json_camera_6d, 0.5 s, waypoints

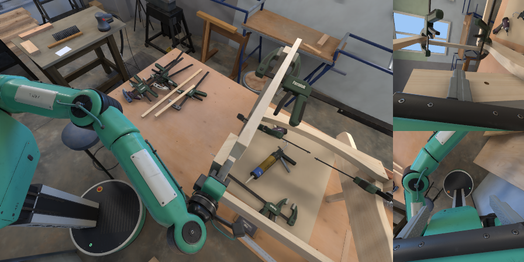R -254 -19 155, -5 50 87, 11 86 -49, 110. L 89 96 494, 54 -57 62, -17 65 74, 0. Camera 1092, 5 -50 -86
{"right": {"position": [-0.254, -0.019, 0.155], "rotation": [0.993, -0.069, 0.097, 0.108, 0.864, -0.491], "gripper": 0.110}, "left": {"position": [0.089, 0.096, 0.494], "rotation": [0.827, 0.504, -0.249, -0.173, 0.650, 0.740], "gripper": 0.000}}

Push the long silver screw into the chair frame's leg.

{"right": {"position": [-0.255, -0.019, 0.155], "rotation": [0.993, -0.069, 0.096, 0.107, 0.864, -0.492], "gripper": 0.110}, "left": {"position": [0.094, 0.121, 0.479], "rotation": [0.731, 0.605, -0.315, -0.202, 0.633, 0.748], "gripper": 0.048}}
